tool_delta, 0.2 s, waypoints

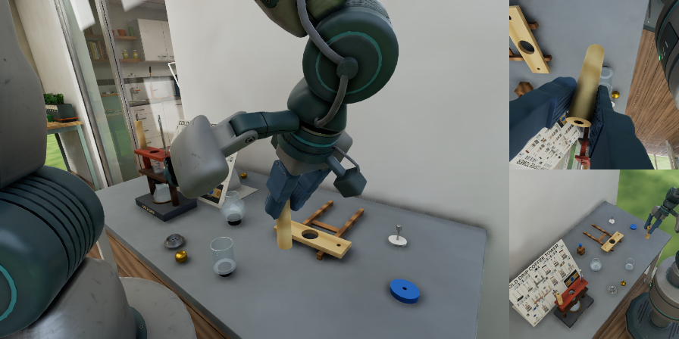R 20 196 365, -27 86 44, -88 -2 -48, 21. Base. Camera 423, -3 34 94, 100 7 0

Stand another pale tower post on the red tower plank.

R446508507506501509493 B500500500
